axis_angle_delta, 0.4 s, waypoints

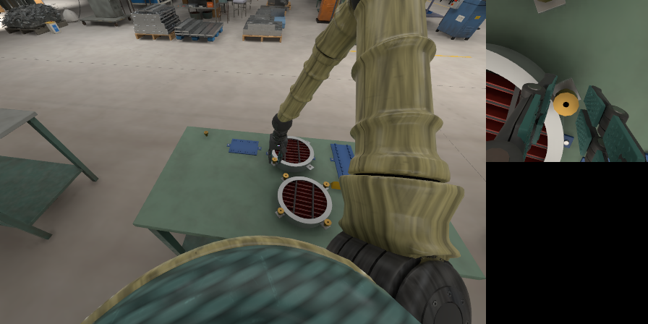R 631 -447 74, 0 0 -100, 49 87 0, 35. Base. Camera 122 -32 778, 60 -27 -76, -41 -91 0

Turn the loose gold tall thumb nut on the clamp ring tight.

position: -0.1 -0.1 0.1; rotation: 0.00 0.00 1.00 19.2
base: 0.0 0.0 0.0
